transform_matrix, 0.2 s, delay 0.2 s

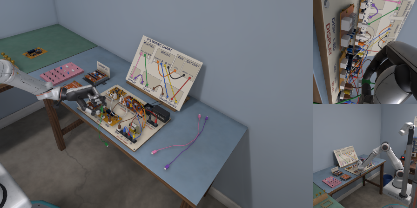R 654 4 901, 14 -91 -39, 99 9 13, 0, tips 19 53 154, 26 80 155, 9 64 89, -15 61 79, -31 60 72. Base. Camera 136 -671 1719, 62 42 -66, 63 -77 11
matrix: 0.082 0.987 0.137 0.654 0.401 0.093 -0.911 0.004 -0.912 0.130 -0.388 0.901; gripper: 0.000; thumb: 0.019 0.053 0.154; index: 0.026 0.080 0.155; middle: 0.009 0.064 0.089; ring: -0.015 0.061 0.079; little: -0.031 0.060 0.072
base: 0.000 0.000 0.000

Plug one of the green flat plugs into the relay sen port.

matrix: 0.084 0.985 0.152 0.662 0.405 0.106 -0.908 0.005 -0.910 0.138 -0.390 0.878; thumb: 0.022 0.062 0.150; index: 0.028 0.072 0.151; ring: -0.015 0.062 0.079; little: -0.030 0.059 0.072
